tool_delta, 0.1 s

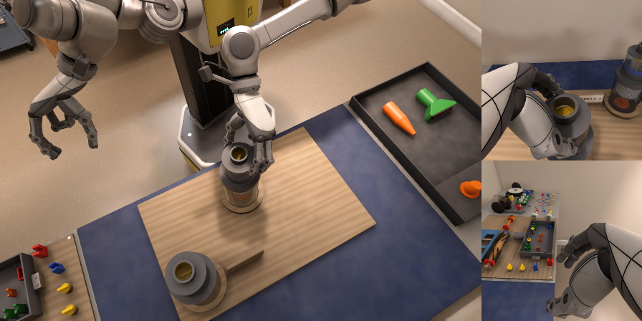R -353 512 306, 10 87 -49, -98 0 -20, 58, tips 13 14 134, 25 88 136, 7 87 136, -11 43 71. L -23 603 325, -36 87 -35, -71 0 71, 69, tips 12 -9 134, 26 -95 136, 6 -95 135, -11 -47 60. Camera 1626, -3 88 47, 100 3 0

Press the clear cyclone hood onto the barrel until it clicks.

R499500499500500500501t500500500i500500500m500500500r500500500 L501500497499500500485t506442481i497529496m500532492r500501500
